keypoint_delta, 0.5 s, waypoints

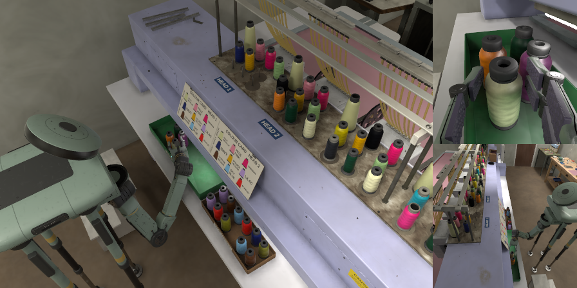R -318 1470 1314, -28 26 93, 96 0 29, 55. Base. Camera 1561, -5 75 66, 100 7 0

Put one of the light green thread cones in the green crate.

R502481493505500500496500498
